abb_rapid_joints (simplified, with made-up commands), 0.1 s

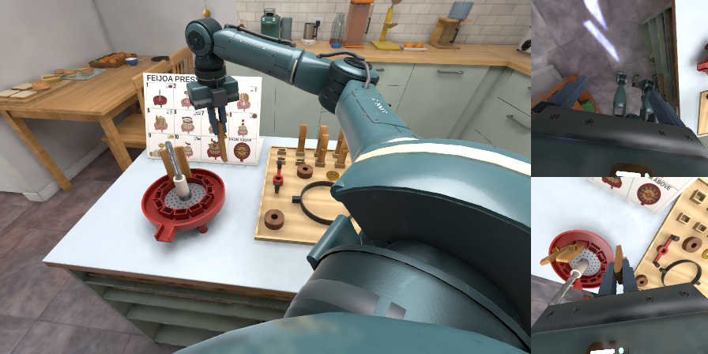R joints 93 56 -81 77 89 -101 41, 521 -393 215, 0 0 -100, -35 -94 0, 11. L joints 133 48 -109 102 -60 98 -128, 412 225 341, 0 0 -100, 0 -100 0, 110. Torso joints 374. Base. Head -50 41. Camera 84 -64 510, 49 -58 -66, -76 -65 0
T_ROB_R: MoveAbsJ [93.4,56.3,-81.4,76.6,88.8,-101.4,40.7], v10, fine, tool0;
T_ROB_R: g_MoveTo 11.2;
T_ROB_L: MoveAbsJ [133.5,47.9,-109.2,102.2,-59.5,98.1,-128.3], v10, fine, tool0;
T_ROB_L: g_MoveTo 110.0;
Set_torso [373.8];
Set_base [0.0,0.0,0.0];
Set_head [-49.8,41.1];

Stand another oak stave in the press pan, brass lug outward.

T_ROB_R: MoveAbsJ [93.0,51.2,-80.7,74.4,88.8,-101.7,26.6], v300, fine, tool0;
T_ROB_R: g_MoveTo 6.2;
T_ROB_L: MoveAbsJ [133.3,48.0,-109.3,102.6,-59.7,97.7,-128.3], v30, fine, tool0;
Set_torso [377.1];
Set_base [-0.2,-0.1,0.0];
Set_head [-49.7,41.1];
